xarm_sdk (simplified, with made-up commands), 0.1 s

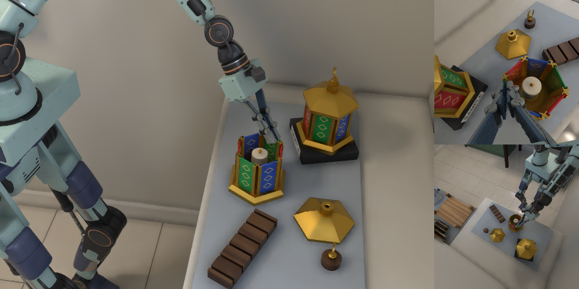R 571 258 140, 57 -15 -81, -27 -96 -1, 3. Base. Camera 836 -681 1073, -28 65 -71, 92 40 0
arm.set_servo_cartesian([571.2, 257.5, 140.2, -179.6, -35.9, -15.8])
arm.set_gripper_position(17)
base.move(0.0, 0.0, 0.0)

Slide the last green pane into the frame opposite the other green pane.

arm.set_servo_cartesian([571.1, 257.5, 140.4, -179.6, -35.9, -15.8])
arm.set_gripper_position(79)
base.move(0.0, 0.1, 0.0)
